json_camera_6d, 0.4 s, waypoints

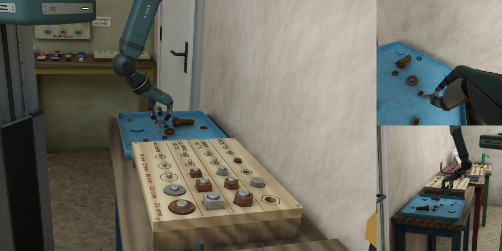R -96 -18 1285, -7 83 55, 99 1 11, 5, tips 15 33 124, 15 62 126, 7 44 68. Base. Camera 486, 5 -95 -32
{"arm": {"position": [-0.096, -0.018, 1.285], "rotation": [-0.090, -0.550, 0.830, 0.994, 0.006, 0.112], "gripper": 0.005, "thumb": [0.015, 0.033, 0.124], "index": [0.015, 0.062, 0.126], "middle": [0.007, 0.044, 0.068]}, "base": [0.000, 0.000, 0.000]}

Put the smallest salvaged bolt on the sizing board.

{"arm": {"position": [-0.089, -0.026, 1.274], "rotation": [0.035, -0.615, 0.788, 0.999, 0.050, -0.005], "gripper": 0.003, "thumb": [0.015, 0.034, 0.124], "index": [0.016, 0.059, 0.124], "middle": [0.007, 0.044, 0.070]}, "base": [0.000, 0.000, 0.000]}
